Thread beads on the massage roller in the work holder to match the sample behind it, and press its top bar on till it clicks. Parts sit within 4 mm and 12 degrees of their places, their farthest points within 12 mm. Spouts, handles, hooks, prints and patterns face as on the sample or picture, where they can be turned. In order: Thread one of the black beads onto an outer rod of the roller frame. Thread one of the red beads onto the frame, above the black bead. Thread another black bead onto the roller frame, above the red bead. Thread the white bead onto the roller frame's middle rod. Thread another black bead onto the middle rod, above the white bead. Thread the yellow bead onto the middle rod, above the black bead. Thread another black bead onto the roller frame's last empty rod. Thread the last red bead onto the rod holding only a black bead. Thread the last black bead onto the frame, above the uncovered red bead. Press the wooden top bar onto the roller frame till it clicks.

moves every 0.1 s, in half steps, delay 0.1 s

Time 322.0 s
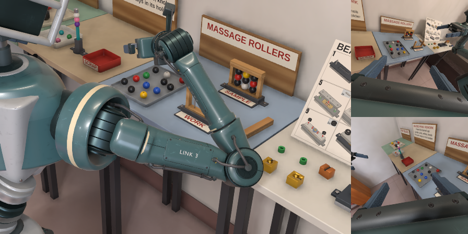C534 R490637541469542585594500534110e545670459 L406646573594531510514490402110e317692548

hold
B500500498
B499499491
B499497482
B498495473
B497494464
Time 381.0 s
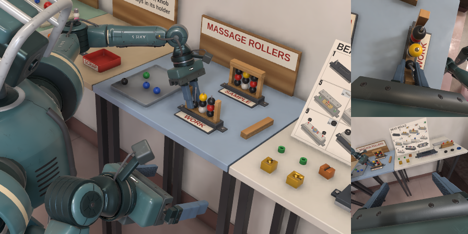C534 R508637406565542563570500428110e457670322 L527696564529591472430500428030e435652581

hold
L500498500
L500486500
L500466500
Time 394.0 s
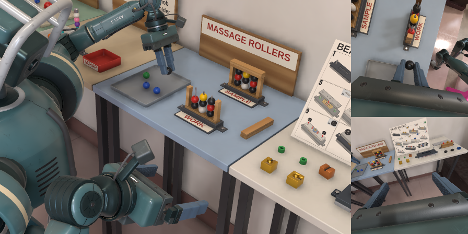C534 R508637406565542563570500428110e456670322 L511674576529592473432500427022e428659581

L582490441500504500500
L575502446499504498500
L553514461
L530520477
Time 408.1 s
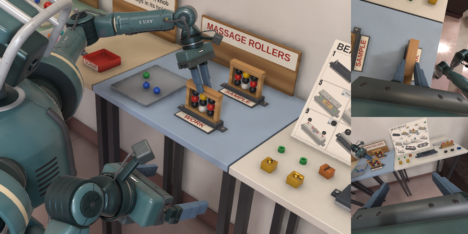C534 R508637406565542563570500428110e456670322 L533680558531590470430501429030e441646581

L500502500
L500500500
L500490500
L498476501
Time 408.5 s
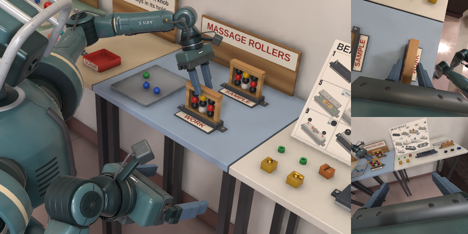C534 R508637406565542563570500428110e456670322 L533680558531590470430500429037e441646581

L495452504
L491434510498500501533
L485424517
L480430519
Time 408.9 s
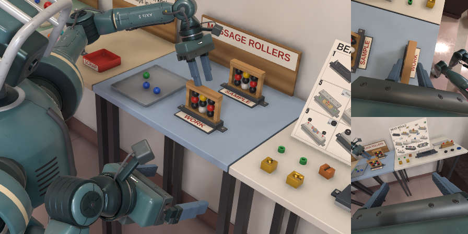C534 R508637406565542563570500428110e456670322 L531669560531590470430500429037e442643581

L483448517
L489468511
L496484506
L498494501
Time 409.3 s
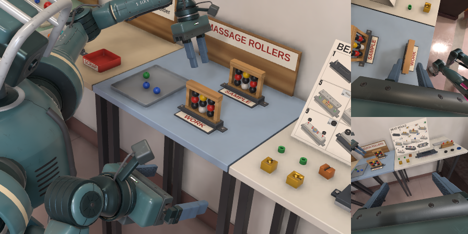C534 R508637406565542563570500428110e456670322 L528660563531590470430500429038e442642581

hold
hold
hold
hold
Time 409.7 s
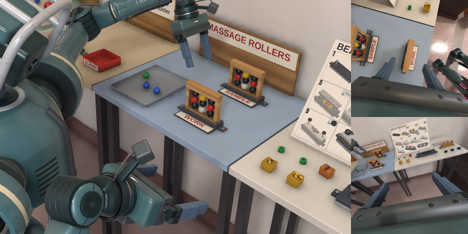C534 R508637406565542563570500428110e456670322 L528659563531590470430500429070e442642581

hold
hold
hold
hold
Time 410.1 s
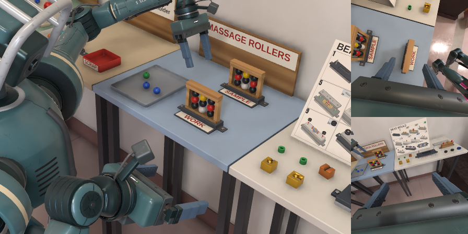C534 R508637406565542563570500428110e456670322 L528659563531590470430500429070e442642581

hold
hold
hold
hold
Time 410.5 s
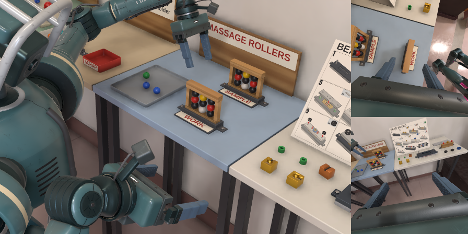C534 R508637406565542563570500428110e456670322 L528659563530590470430500429070e442642581

done
